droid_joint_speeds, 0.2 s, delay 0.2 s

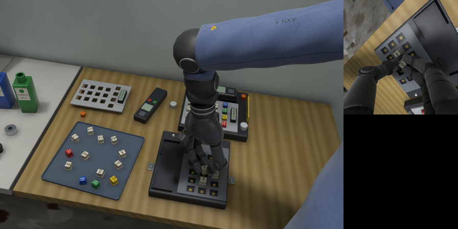R joints 121 27 -127 119 -70 21 118, 618 -181 68, -15 -19 -97, 55 80 -24, 7, tips 0 -16 177, 15 13 178, -15 14 178. Torso joints 576. Base. Camera 64 -184 806, 69 14 -71, 25 -97 6

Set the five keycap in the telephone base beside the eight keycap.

[-0.06, 0.03, 0.04, -0.08, -0.02, 0.11, 0.28, 1.00, 0.000, 0.000, 0.000, 0.000, 0.000, 0.000, 0.000, 0.000, 0.000, 0.000, 0.000, 0.000, 0.00]
